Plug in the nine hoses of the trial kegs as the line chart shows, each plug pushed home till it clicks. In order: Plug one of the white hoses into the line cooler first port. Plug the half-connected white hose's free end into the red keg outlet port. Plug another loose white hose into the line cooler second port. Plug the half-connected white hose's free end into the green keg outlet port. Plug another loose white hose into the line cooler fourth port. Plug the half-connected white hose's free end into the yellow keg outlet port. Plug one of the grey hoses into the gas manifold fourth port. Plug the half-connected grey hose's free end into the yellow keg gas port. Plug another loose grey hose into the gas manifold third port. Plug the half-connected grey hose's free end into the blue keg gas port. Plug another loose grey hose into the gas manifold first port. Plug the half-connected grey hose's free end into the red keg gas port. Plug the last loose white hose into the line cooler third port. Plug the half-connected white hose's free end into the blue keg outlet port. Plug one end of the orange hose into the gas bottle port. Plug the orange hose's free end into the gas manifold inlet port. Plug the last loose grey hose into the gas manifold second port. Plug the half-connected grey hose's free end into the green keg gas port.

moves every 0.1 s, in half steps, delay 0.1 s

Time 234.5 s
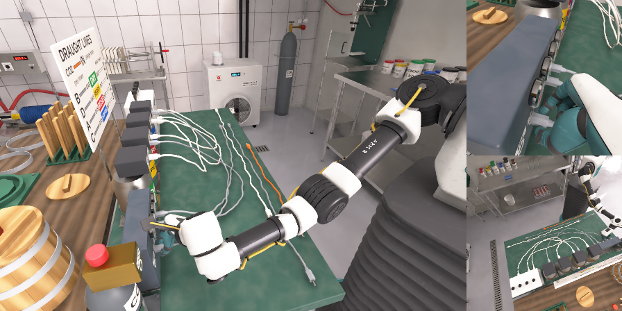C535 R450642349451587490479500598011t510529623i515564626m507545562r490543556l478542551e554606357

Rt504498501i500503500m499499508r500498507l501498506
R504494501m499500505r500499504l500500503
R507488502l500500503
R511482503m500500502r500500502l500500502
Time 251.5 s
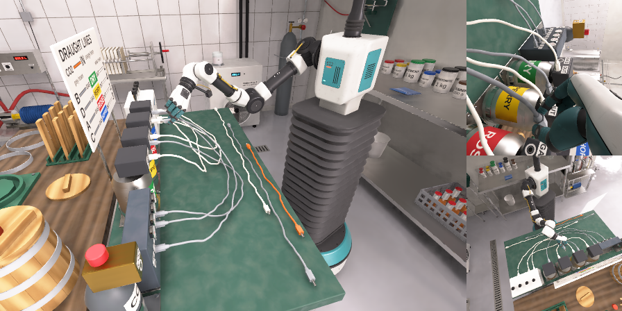C535 R435604468433572483525500403006t515532624i518559626m506545562r490544555l478542550e523606524

Ri501485494
hold
hold
R504496501
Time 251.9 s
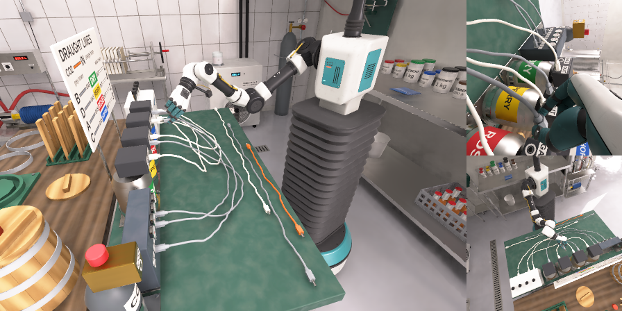C535 R435604468433572483525500403006t515531624i516559625m506545562r490543555l478542550e523606524

hold
hold
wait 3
R495502504501498497500t503517495i502486495r500500501l500499501
R486508509
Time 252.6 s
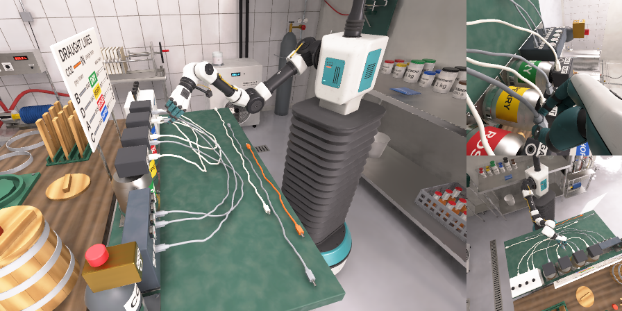C535 R435604468433572483525500403006t515531624i516559625m506545562r490543555l478542550e523606524

R476518516503498495500
R469524521504498492500
R465520515502498493500
R467512509501498496500
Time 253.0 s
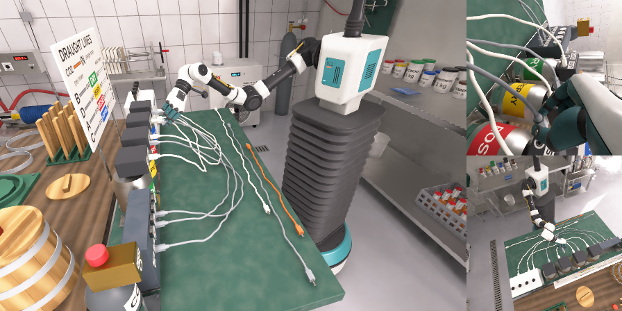C535 R430609471436575483526500404006t516531624i516559625m506545562r490543556l478542551e520603526

R475504500
R480498496
R483494493500500500500
R485494492500498500500
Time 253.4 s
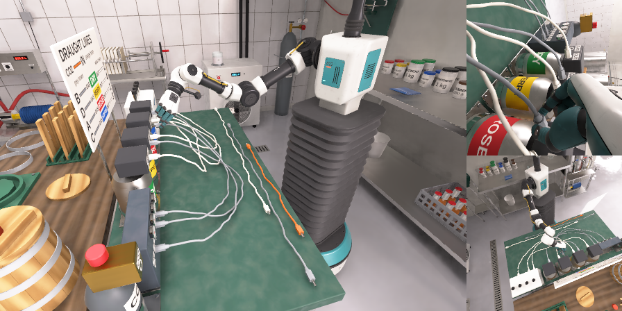C535 R424611471438576483527500404006t516531624i516559625m506545562r490543556l478541551e517597524

R486496494500494500500
R486496494501492502500t501520493i503482493
R484496497501492502500t500523491i503478491
R482494495500492500500t499526489i504475488
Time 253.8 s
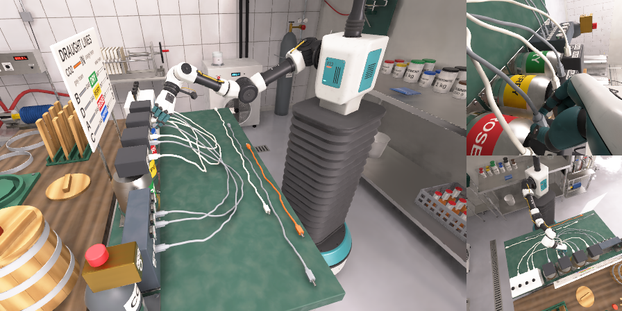C535 R421611470439577481531500405006t519532624i517559625m506545562r490543556l478541551e514591521

R479496494500492500500t498529487i504472486
R477496493499492503500t498532485i505469483
Rt499533484i506467482
Rt499533485
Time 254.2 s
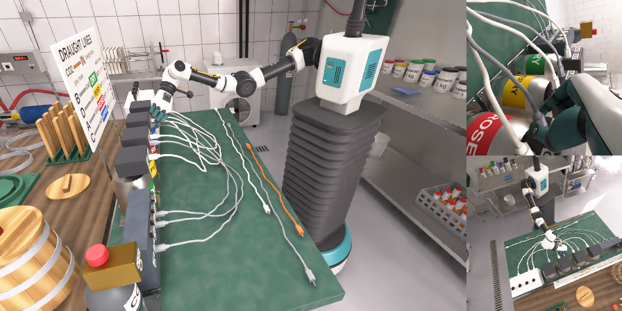C535 R419611470441577477537500407005t521532624i517558625m506545562r490543556l478541551e511584520

hold
hold
R496498495501512502500
R505498496499520503500t498525490i504474488
R505498496499516503500t500509497i501491497
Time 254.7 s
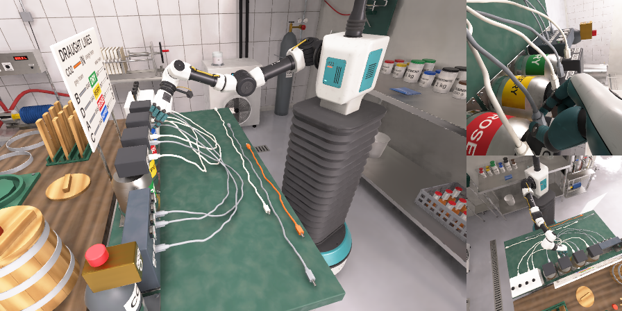C535 R419610470440577478535500406005t521532624i517558625m506545562r490543556l478541551e512585520

Rt502499500i500501500
Rt502498500i500503500
R502498499t502497500i500505500
Rt497495500i499508500m500499505r500498503l501499504
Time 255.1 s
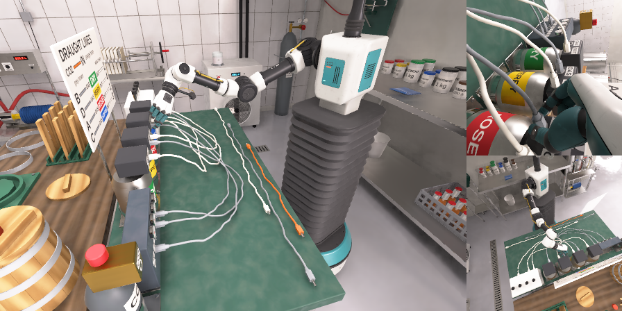C535 R419610470438576482528500404009t521529624i516560625m506545562r490543556l478541551e514590520

Rt495495500m500499504r500499503l500499503
Rt495498500m500498508r500498506l501498506
R504494501m500499507l500500503
R507490502t498501500m500500506l500501503
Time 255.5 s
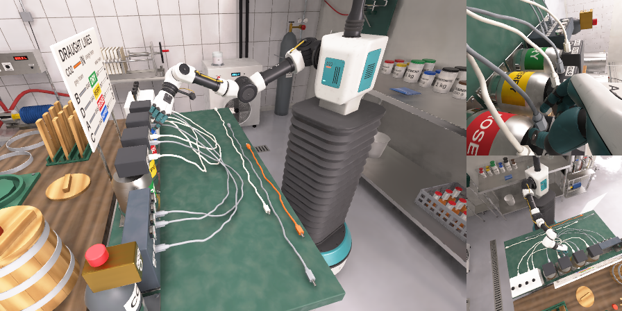C535 R419611470438576482528500404016t517525624i516568625m507543567r490542560l478540555e514591520

R511482503r500500502l500500502
R520470504m500501502r500500502
R532460507r500500502
R545454511500502500500r500500502l501500501
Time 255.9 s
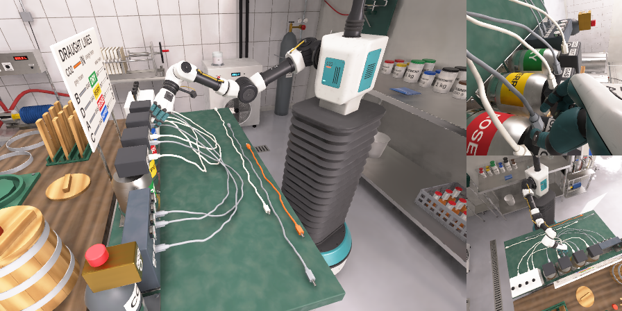C535 R421608470438576482528500404016t515525624i516568625m507543573r490541564l478540558e514592521

R558454517500504500500l501500501
R565464533500512500500
R566482548500520500500
R565502559502528499500
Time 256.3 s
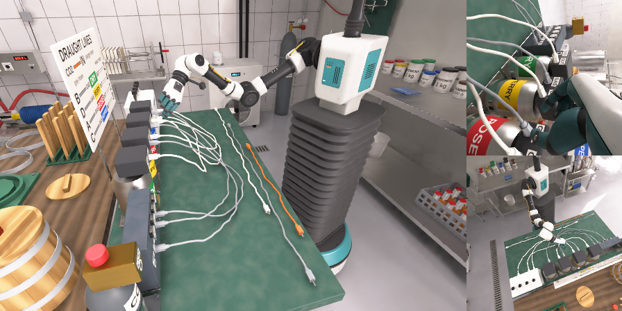C535 R431600475437576485524500403016t515525624i516568625m507544574r490541566l479540559e518600528

R563512566503534501500
R563520566501536502500
R561524564500536500500
R559532565500536500500
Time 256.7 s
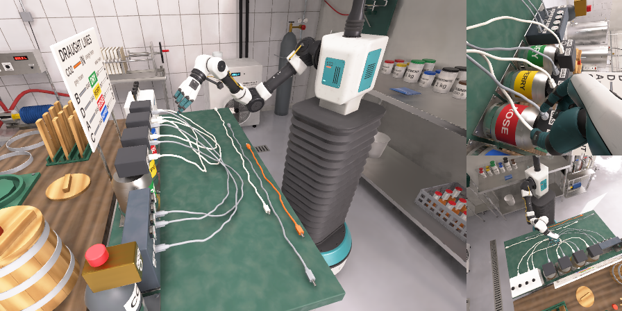C535 R444602488434575500502501400016t515525624i516568625m507544574r490541566l479540559e527612542

R558536563503536501500
R556542562503536501500
R553544559501536502500
R551546555501536502500
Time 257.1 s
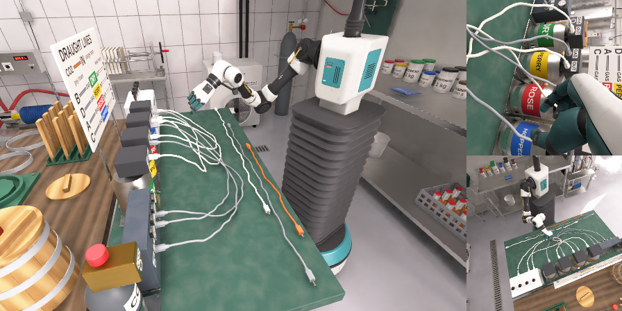C535 R456610503436575517476501403016t515526624i516568625m507544574r490541566l479540559e539620556

R547542548503532501500
R534530535503522501500
R522520522502514499500
R509508510502508499500
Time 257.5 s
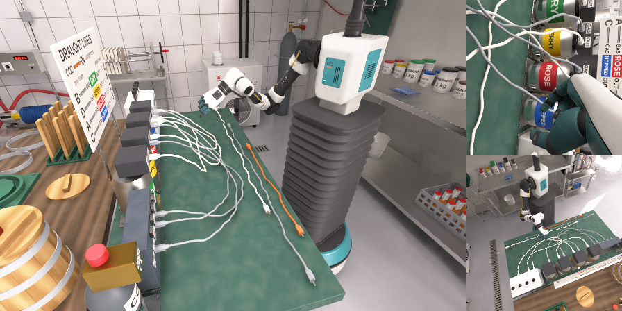C535 R465619513440574530456501410016t515526624i516568625m507544574r490541566l479540559e551626563

hold
R501498497
hold
hold
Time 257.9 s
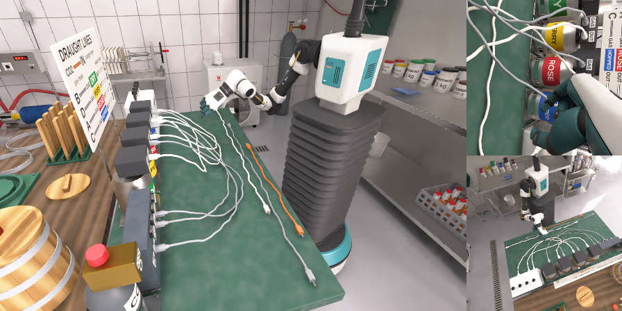C535 R466620515442574533453502412016t515526624i516568625m507544574r490541566l479540559e553626563

hold
R501498497
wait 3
B500499500
B499494500
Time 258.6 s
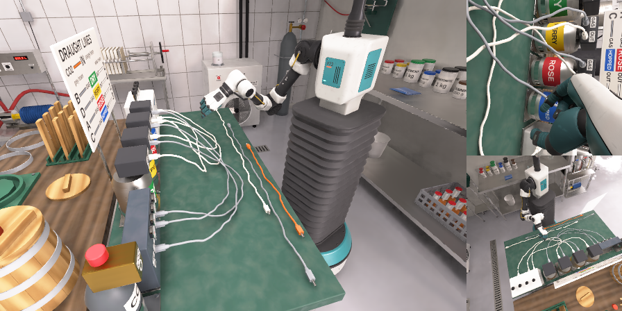C535 R466620515442574533453502412016t515526624i516568625m507544574r490541566l479540559e553627563

B497488500
B495482501
B494476501
B493470501
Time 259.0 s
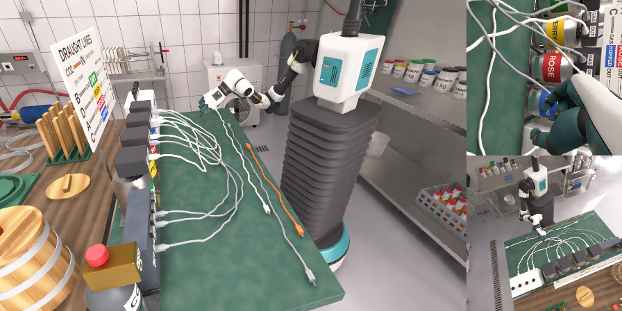C535 R464620520441574533453502412016t515526624i516568625m507544574r490541566l479540559e551626568

B492465501
B490461501
B490458501
B489456501
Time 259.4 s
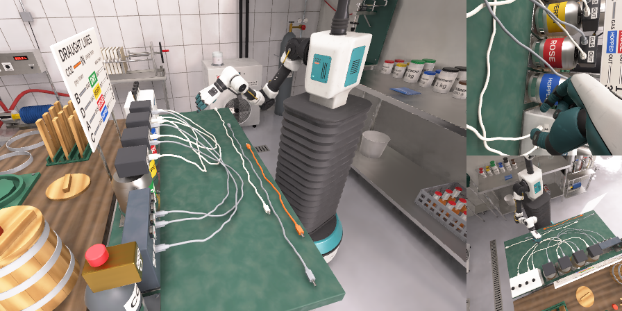C535 R458620534442574533453502412016t515526624i516568625m507544574r490541566l479540559e545626581

B489453501
B489453501
B489453501
B488454501
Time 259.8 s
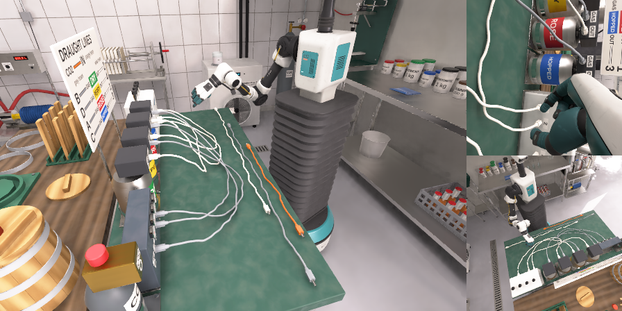C535 R450620552441574532453502412016t515526624i516568625m507544574r490541566l479540559e538626599

B489455501
R503496497 B490458501
B491462501
B492467501
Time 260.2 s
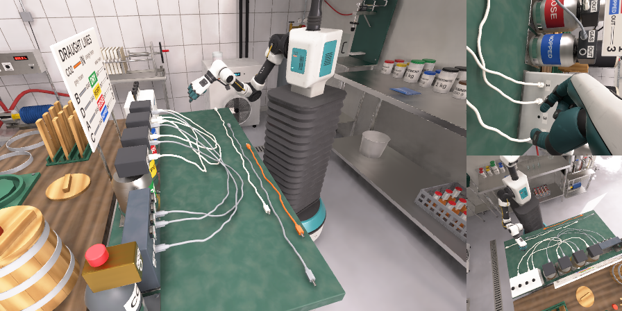C535 R443620570441574532454502411016t515526624i516568625m507544574r490541566l479540559e530627616

B493471501
B494476500
B496482500
B497489500
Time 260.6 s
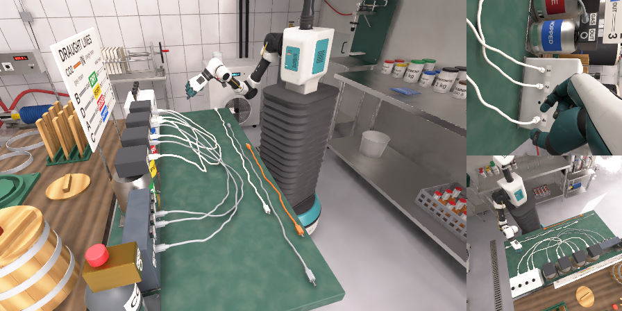C535 R438620580441574532454502411016t515526624i516568625m507544574r490541566l479540559e525627627

hold
hold
hold
hold
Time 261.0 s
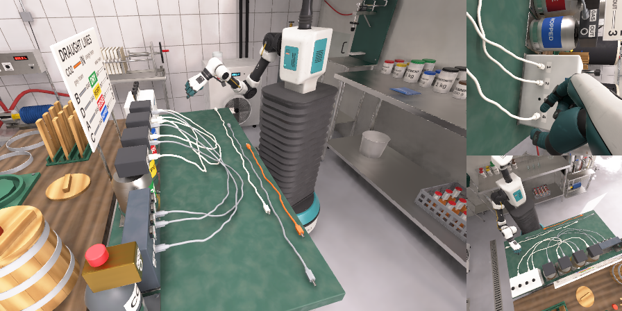C535 R438620582441574532454502411016t515526624i516568625m507544574r490541566l479540559e524627630

hold
hold
hold
hold
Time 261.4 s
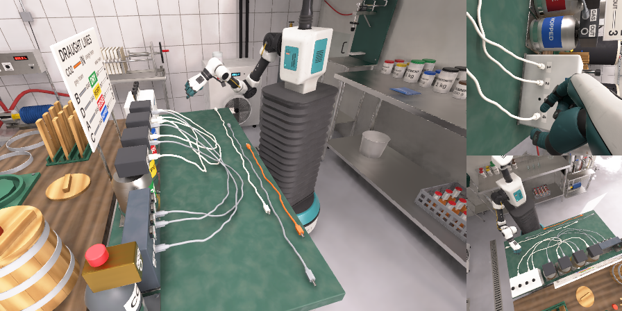C535 R437620582441574532454502411016t515526624i516568625m507544574r490541566l479540559e524627631

hold
R509502508500506500500
R519508521500512500500
R536520541501522502500
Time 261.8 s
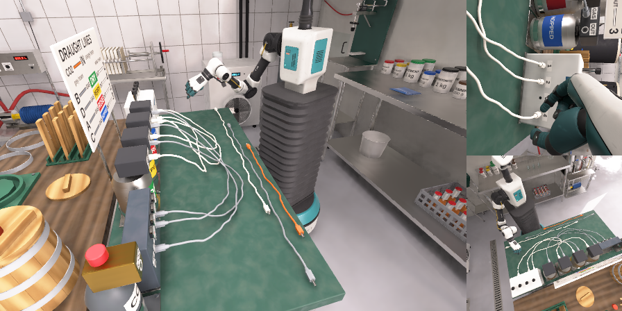C535 R438621583442574534451502413016t515526624i516568625m507544574r490541566l479540559e524627631

R549528555501530502500
R557534566501536502500
R558534569503540501500
R559536571503540501500
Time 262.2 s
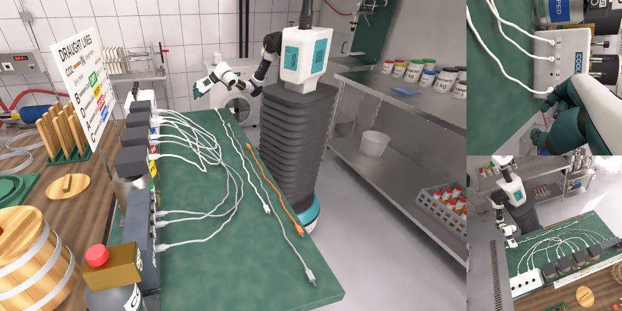C535 R448627596450574546433501425016t515526624i516568625m507544574r490541566l479540559e535627639

R558536569503540501500
R559536571503540501500
R556536570501540502500
R554534569501538502500
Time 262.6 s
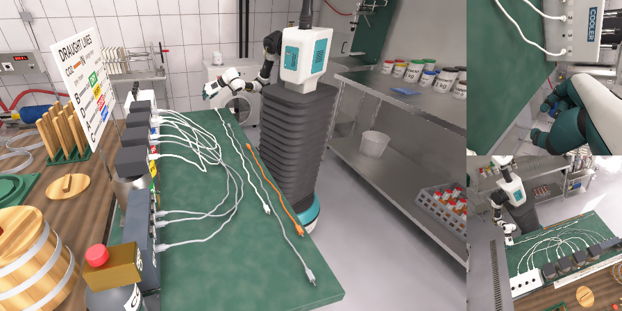C535 R461635612464573559415501447016t515526624i516568625m507544574r490541566l479540559e548626649

R550532564503536501500
R539522548503528501500
R526514529503518501500
R512506511502508499500
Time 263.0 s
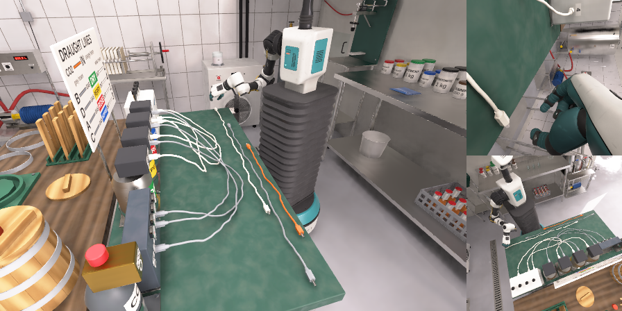C535 R471641624477572565405499468016t515526624i516568625m507544574r490541566l479540559e556621657

hold
R499498498
hold
hold
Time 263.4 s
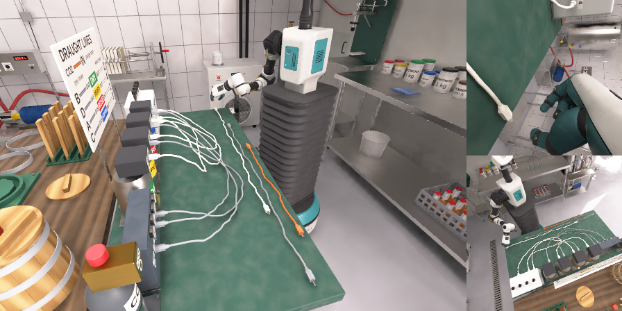C535 R472642626479572566405500470016t515526624i516568625m507544574r490541566l479540559e557620658

hold
hold
R500498494
hold
hold
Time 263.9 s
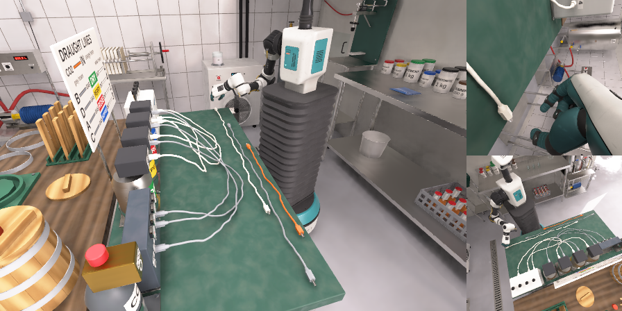C535 R472642625479572566405500470016t515526624i516568625m507544574r490541566l479540559e558620658

hold
R499508498
R497522499
R497538499
R496548499
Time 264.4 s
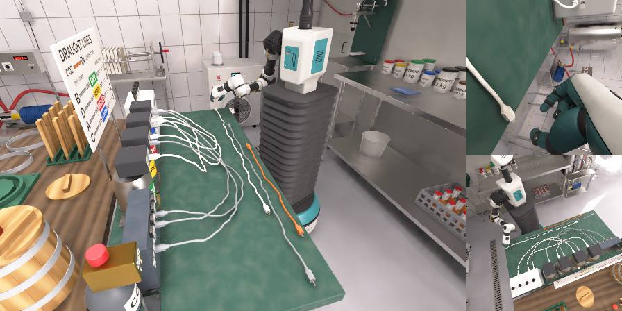C535 R471645625479572566405500470016t515526624i516568625m507544574r490541566l479540559e559621657

R496550499
R497546499
R499538498
R499528498
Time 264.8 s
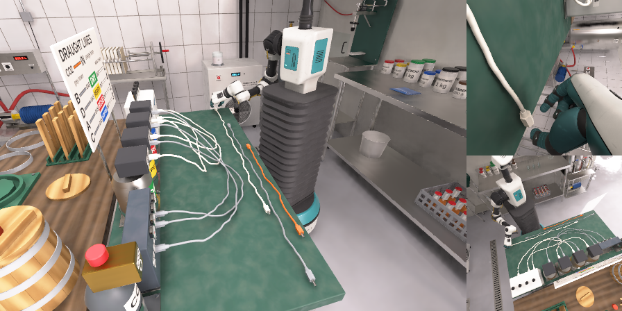C535 R471655626479572566405500470016t515526624i516568625m507544574r490541566l479540559e563623653

R499518496
R499508496
R499502498
hold
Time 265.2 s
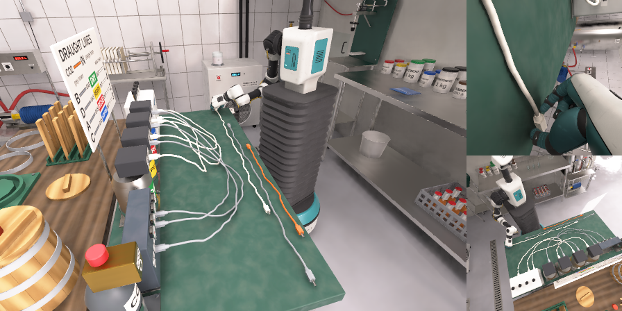C535 R470660626479572566405500470016t515526624i516568625m507544574r490541566l479540559e565625651

hold
Rt500504500i499496500
hold
Rt500504500i500496500
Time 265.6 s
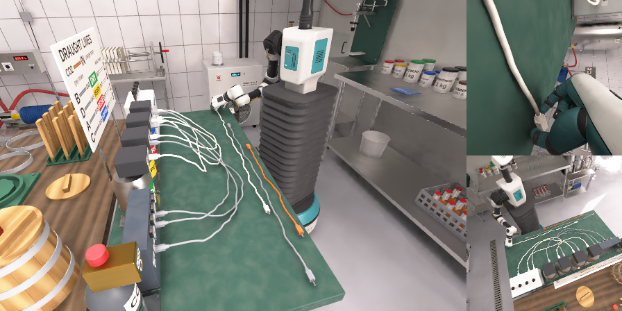C535 R470660626479572566405500470013t515527624i515566625m507544574r490541566l479540559e565624651

Rt500504500i501495500
hold
Rt500503500i500496500
R501498497500502500500t500500499i500499500
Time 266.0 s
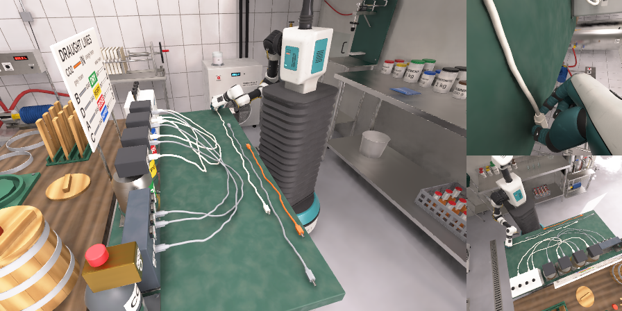C535 R470660626479572566405500470007t515531624i516562626m507544574r490541566l479540559e565624651

Rt501511497i502489496m500500499r500500499l500500499
Rt502521493i504479492m500500497r500500497l500500497
R499496498t502524491i504476490
R499488498t503524491m500500497r500500497
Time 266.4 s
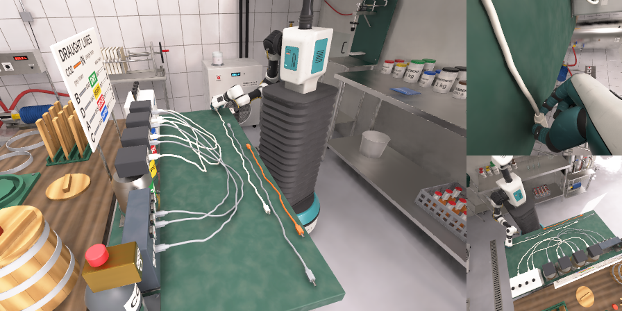C535 R470660626479572566404500471005t515533624i517560625m507544572r490541564l479540558e565625651

R501480496t503527489i502474488m500500497r500500497l501501498
R498464492502496499500t505529487i500471485m500500497l501501498
R492448488500492500500t507522492i499478490m500500497r500500497l501501498
R486442482500486500500t508513496i499485495m500500497l500500498
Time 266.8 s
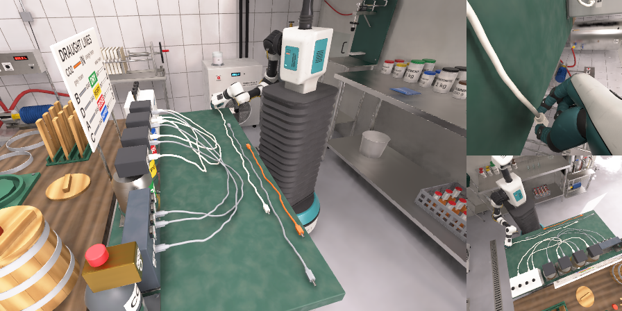C535 R470654625478572566405500469003t511534623i518560625m507544568r491541561l479541555e563624652

R477448474500480500500i501486495m500500497r499500497l500500498
R467454462500472500500t504515495i502487495m500500497l500500498
R462460453500464500500t501515495i502486495m500500497r500501498l500500498
R459464450500462500500
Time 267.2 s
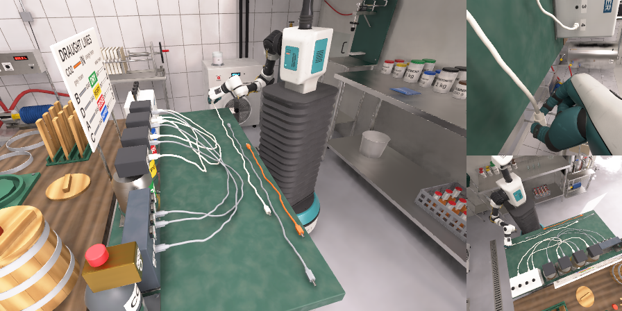C535 R464644619468572561411500454005t518533624i516561625m507544565r490541558l479541552e556621657

R457466451500460500500t500517494i503482493m500501499l500501499
R457466451500460500500t501521492i504479491r499501499
R457468451500460500500t501524490i504476489
R456468449500460500500t502527488i505473487r499501499
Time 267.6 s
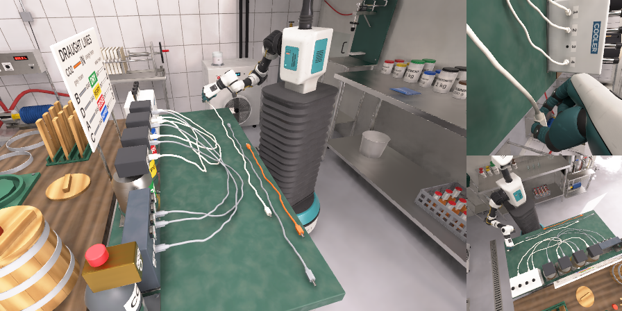C535 R455638609452572550428500431005t517533624i516560625m507545563r490542556l478542551e544615663

R454470450500460500500t503530487i504470485
R454472450500460500500t505531486i501468483
R454476448498460501500t507531486r500501500
R454480448498460501500t507532485i506469484
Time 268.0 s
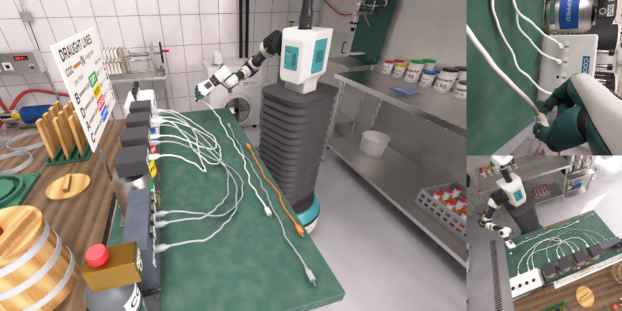C535 R445632599439571535451501413004t514533624i516560625m507545563r489542556l478542551e530603669

R454484450500462500500
R461488456500468500500
R469492464498474501500
R474492471498478501500
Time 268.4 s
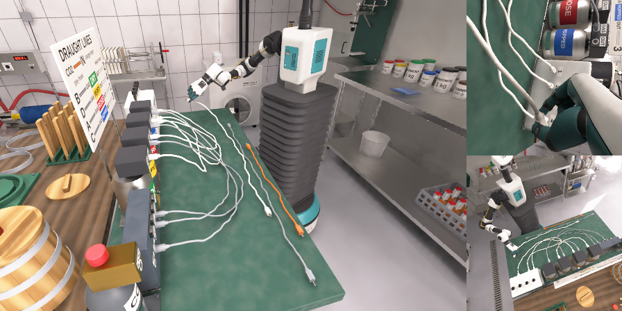C535 R435629589433572519474501403004t516533624i516560625m507545563r490543556l478542551e523603665

R474492473500480500500t503529487i505472486m500500499
R475494474500482500500t502521492i503479492r500501499l500500499
R475494474500480500500t501514495i502486495
R477494474499480498500r500500499
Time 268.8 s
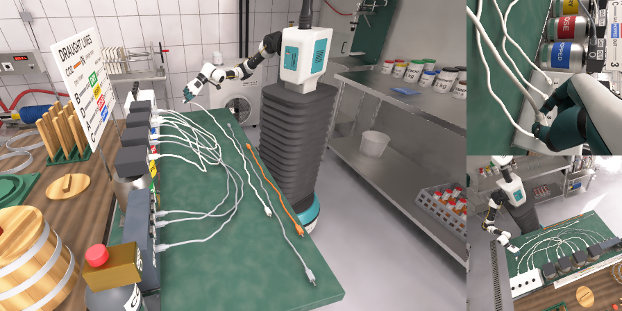C535 R430629584431572509488501401005t516533624i515560625m507545562r490544556l478542551e519606660

R474494473500480500500
R466496465500474500500t501514496
R455498458500468500500
R452502457500468500500t501516495i502484494
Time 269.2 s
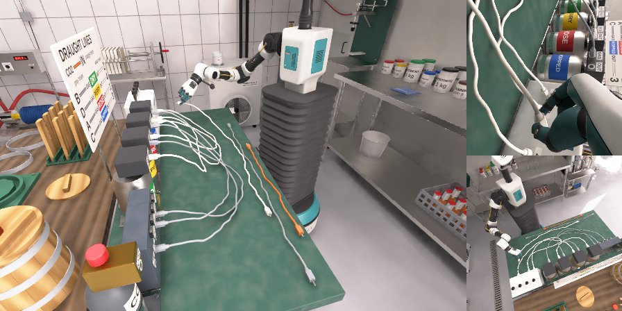C535 R423628577431572497505501400005t516533624i516560625m507545562r490543555l478542550e514609652

R454510460500472500500t502520493i504481493r500500501
R457522470500480500500t502523491i504478491l501500501
R464528478500488500500t502526489i504474488
R475524487500494500500t502524490i503475489
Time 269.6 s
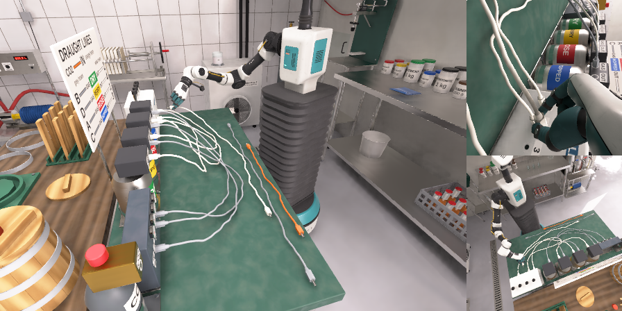C535 R413632569433572485523501403005t516533624i517560625m507545562r490543556l478542551e507613637

R487516492t501518493i502480492r500500499
R495506497t501513496i500485495l500500499
hold
hold
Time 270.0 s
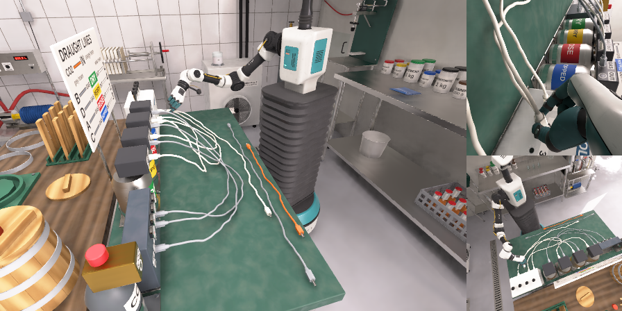C535 R410636567433572484524501403005t516533624i515561625m507545562r490543556l478542550e505614631

hold
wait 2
R503496503
hold
hold
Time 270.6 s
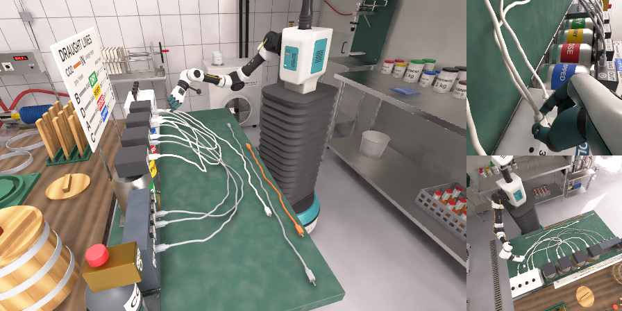C535 R410636568433572484524501403005t516533624i515560625m507545562r490543555l478542550e505614631

hold
hold
hold
hold
R495502504499498498500
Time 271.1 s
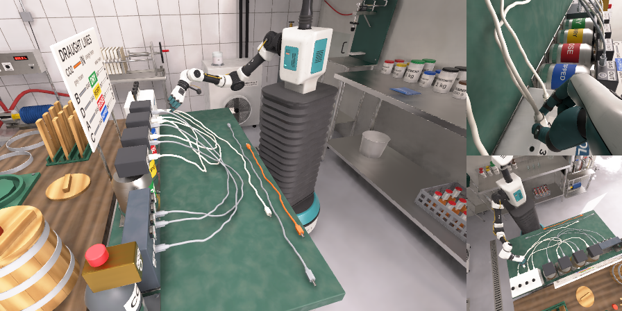C535 R410636568433572484524501403005t516533624i515560625m507545562r490543555l478542550e505614632

R486508509501498496500
R474516517502498493500
R468522519502496493500
R466518513500496494500
